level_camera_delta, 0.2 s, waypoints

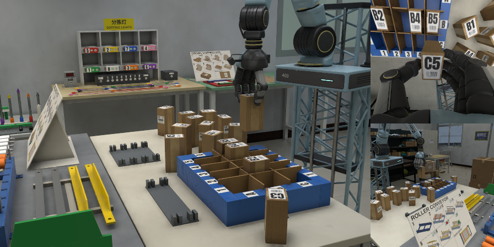R 238 263 1397, 0 100 1, -36 -1 93, 43, tips 0 -34 175, 30 32 178, 0 32 178, -30 32 178. Camera 548, 0 25 97, 100 2 0

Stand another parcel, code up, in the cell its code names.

R500513498498501500485t500509498i500495499m500495499r500495499
